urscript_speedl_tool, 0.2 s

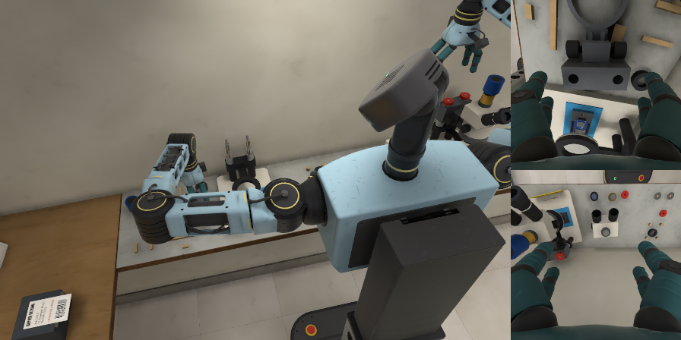R 484 584 883, 0 100 0, -98 0 -19, 101, tips 18 -59 131, 19 59 131, -19 59 131, -19 -59 131. L -262 922 765, 0 100 0, -39 0 92, 112, tips 19 66 131, 19 -66 131, -19 -66 131, -19 66 131. Base. Camera 1875, -6 73 68, 100 8 0

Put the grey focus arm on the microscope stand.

speedl(in_tool([0.000, 0.000, 0.000, 0.00, 0.00, 0.00]), a=5) # right
rq_move(23) # right
set_thumb([0.000, 0.000, 0.000]) # right
set_index([0.000, 0.000, 0.000]) # right
set_middle([0.000, 0.000, 0.000]) # right
set_ring([0.000, 0.000, 0.000]) # right
speedl(in_tool([0.000, 0.000, 0.000, 0.01, -0.01, 0.02]), a=5) # left
rq_move(0) # left
set_thumb([0.000, 0.000, 0.000]) # left
set_index([0.000, 0.000, 0.000]) # left
set_middle([0.000, 0.000, 0.000]) # left
set_ring([0.000, 0.000, 0.000]) # left
set_base([0.000, 0.000, 0.00])
